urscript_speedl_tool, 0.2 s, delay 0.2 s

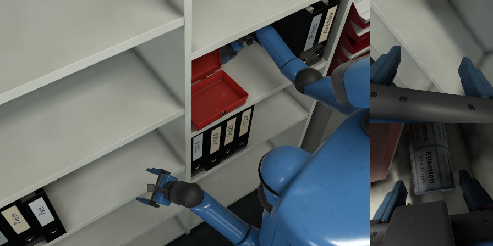R 109 1263 1321, -73 69 -6, -42 -37 83, 88. L -141 1334 748, -68 56 47, 31 -36 88, 94. Camera 2214, -1 79 61, 100 1 0

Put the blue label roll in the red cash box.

speedl(in_tool([0.003, 0.000, 0.022, 0.00, 0.08, 0.02]), a=5) # right
rq_move(16) # right
speedl(in_tool([0.000, 0.000, 0.000, 0.00, 0.00, 0.00]), a=5) # left
rq_move(0) # left
